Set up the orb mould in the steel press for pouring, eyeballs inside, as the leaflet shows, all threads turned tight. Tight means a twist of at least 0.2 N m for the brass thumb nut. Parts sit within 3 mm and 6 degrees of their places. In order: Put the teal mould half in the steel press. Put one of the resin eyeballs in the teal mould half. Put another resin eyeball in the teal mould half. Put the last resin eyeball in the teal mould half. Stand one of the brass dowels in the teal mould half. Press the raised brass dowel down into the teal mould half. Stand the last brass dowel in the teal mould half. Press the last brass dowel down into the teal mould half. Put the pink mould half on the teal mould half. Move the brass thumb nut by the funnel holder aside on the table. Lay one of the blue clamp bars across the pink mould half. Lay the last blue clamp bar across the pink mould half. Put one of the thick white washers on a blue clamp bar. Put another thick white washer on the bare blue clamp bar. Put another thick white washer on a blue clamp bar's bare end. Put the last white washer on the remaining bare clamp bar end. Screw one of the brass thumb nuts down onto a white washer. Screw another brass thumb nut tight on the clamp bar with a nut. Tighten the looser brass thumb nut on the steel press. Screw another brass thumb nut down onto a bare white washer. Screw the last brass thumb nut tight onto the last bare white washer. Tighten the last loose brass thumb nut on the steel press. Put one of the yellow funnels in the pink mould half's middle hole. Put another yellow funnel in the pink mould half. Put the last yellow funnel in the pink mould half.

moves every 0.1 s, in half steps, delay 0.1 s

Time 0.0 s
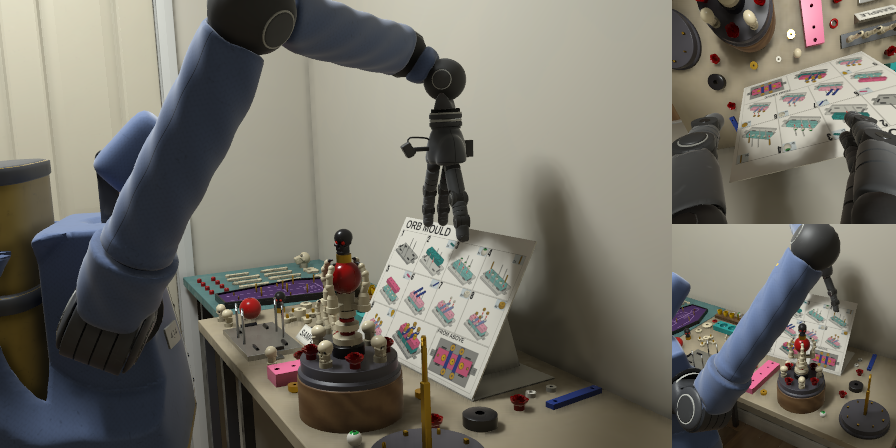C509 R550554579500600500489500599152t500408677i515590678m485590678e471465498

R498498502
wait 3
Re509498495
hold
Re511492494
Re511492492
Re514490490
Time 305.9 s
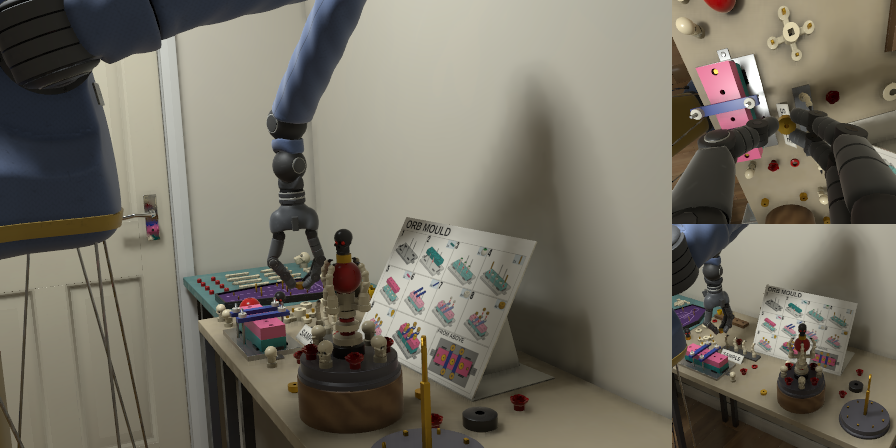C509 R474593648503600501599497515013t500482676i515517678m485518678e513430586

R458502445500468502500e504494484
R471504463500480502500
R483506479498490500500
R491504493498496500500
hold
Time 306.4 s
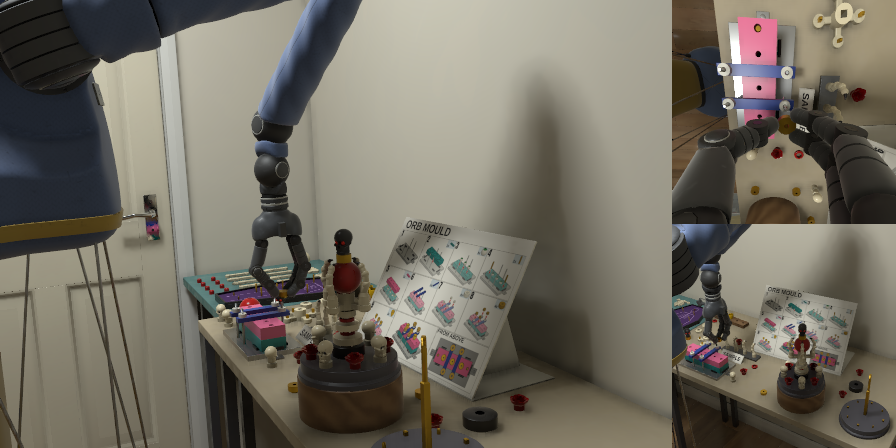C509 R466595636503600501593497536013t500482676i515517678m485518678e513428584

hold
hold
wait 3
R495500509
R493502517
R491506521
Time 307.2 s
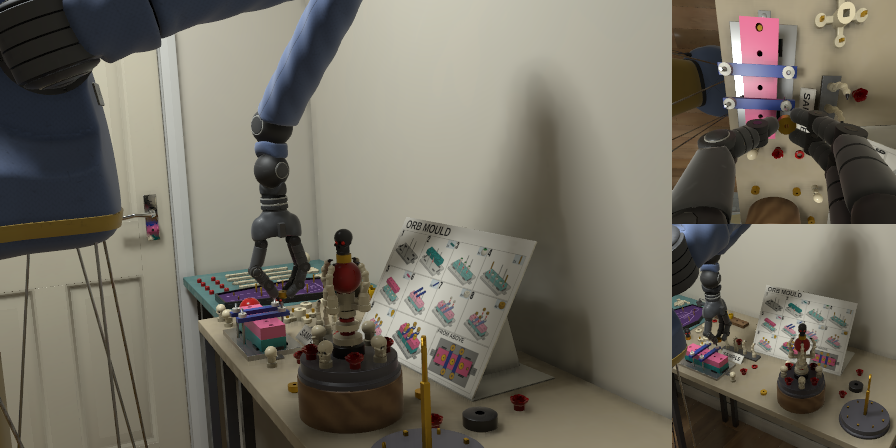C509 R466595637502600501593498536013t500482676i515517678m485518678e513428585

R491510519
R494512511
R497508504
R498504500
hold
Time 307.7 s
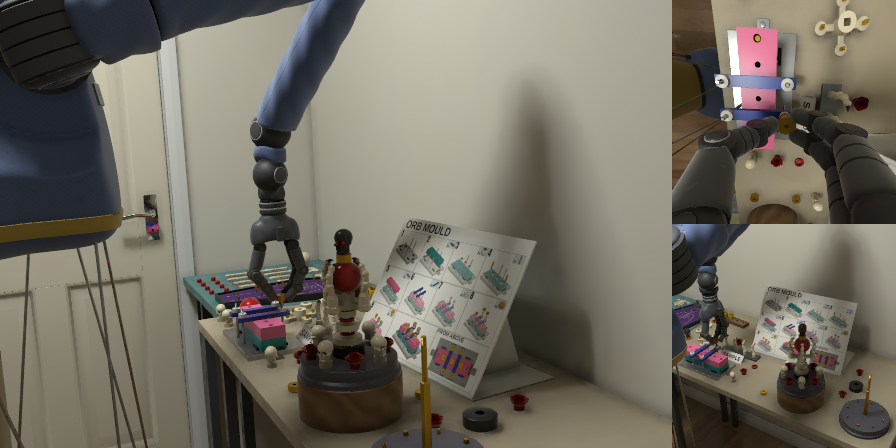C509 R465598640502600501593498536013t500482676i515517678m485518678e513431588

hold
Rt500510496m500490496
hold
hold
hold
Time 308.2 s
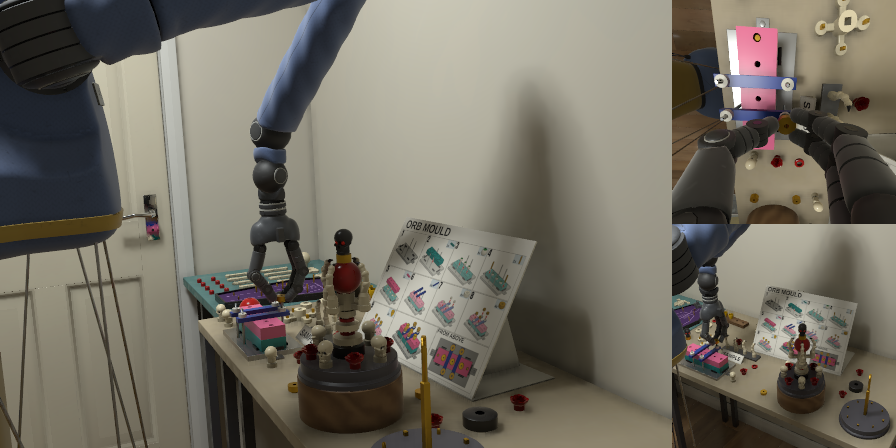C509 R465598640502600501593497536013t500482676i515517678m485517678e513431588

R498496502498500498500
R498498502
R496502501
R496504499
R498504500
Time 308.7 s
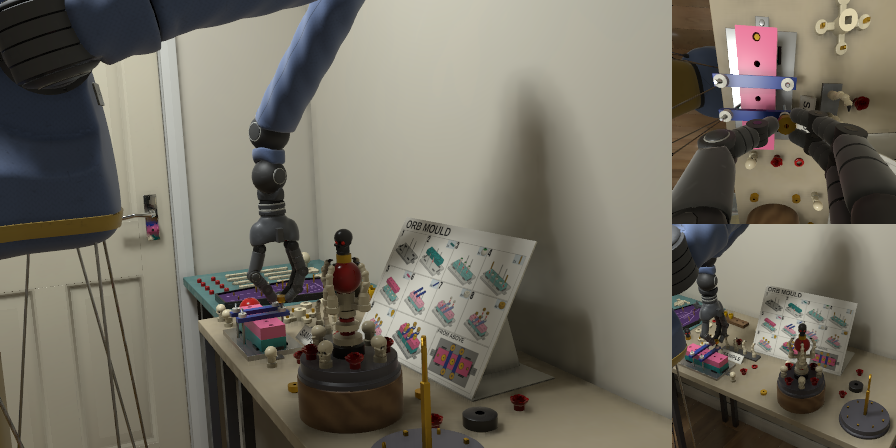C509 R465599640503600500593497536013t500482676i515517678m485517678e512431589

R498504502
R498504502
R498504502
R498504502
R496504501
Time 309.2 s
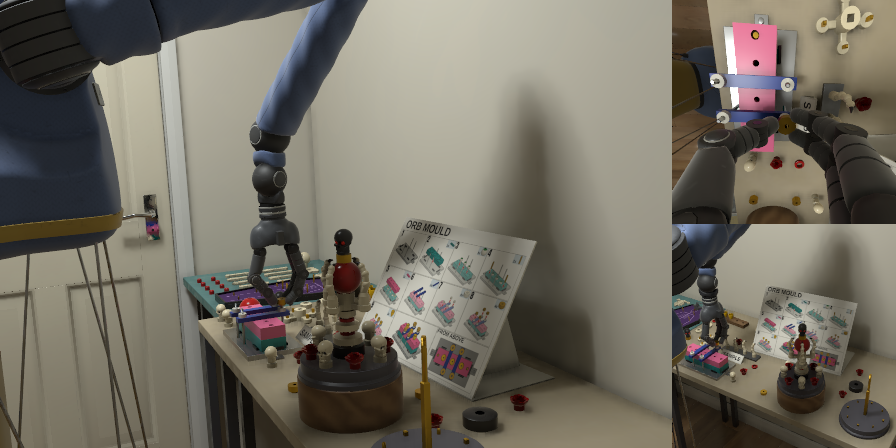C509 R465600640503600500593497536013t500482676i515517678m485517678e512433589

R498504502
R498502502
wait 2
R498502502502522500500e516522478
R498502502502548502500e531552456
R497502504500574502500
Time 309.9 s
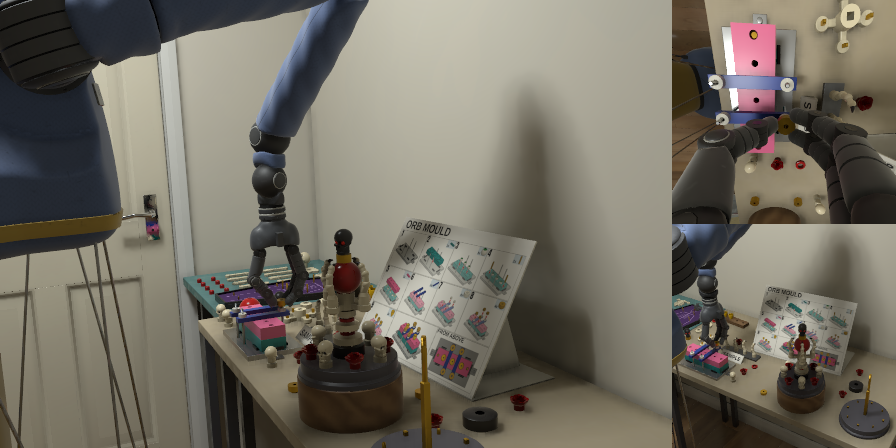C509 R465601640503600501597497526013t500482676i515516677m485517678e515438585

R499502504500592500500
R499500506500600500500
R497502506498602500500
R499502504498600500500
R499502504498604500500
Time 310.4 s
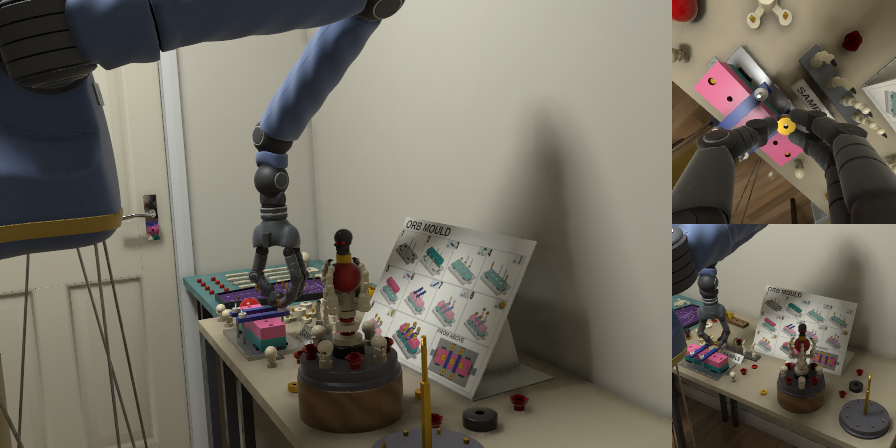C509 R465601641502600499588498453013t500482676i515516677m485517677e519446581

R499500504500604500500e512534477
R501502504500604498500
R501502504498604498500
R502500502498606500500e512538472
R502500502500606500500
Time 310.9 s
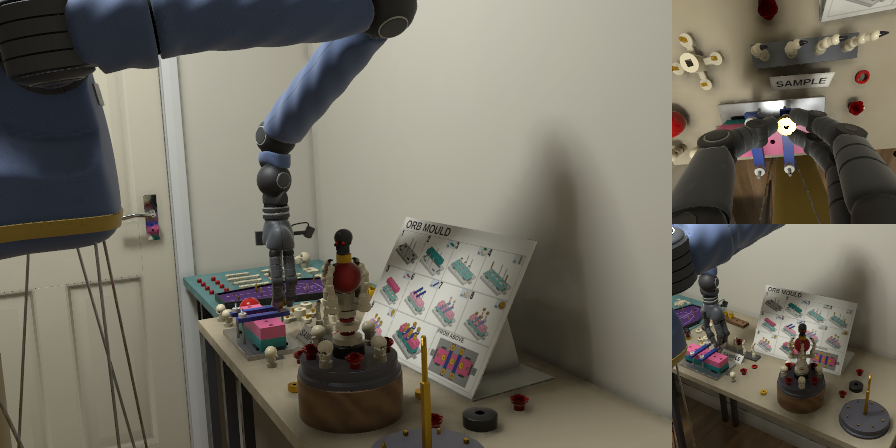C509 R466601641501600497515497401013t500482676i515516677m485517678e522454575

R502500500500606500500e511532469
R502500500500606500500t500509497i500491496m500491497
R500502500500604500500
R500500500498604500500
R500500500498602500500e508532475
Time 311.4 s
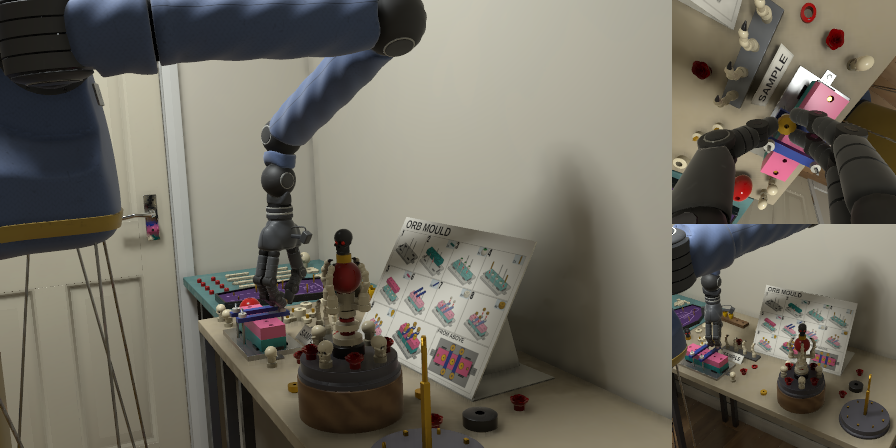C509 R467601641498600499422497438013t500482676i515517677m485517678e525465566

R500500500500602500500
R498500500500602500500
R498500500498600500500e506530475
R498500500498594500500e502516486
R498500500500592500500e500506490
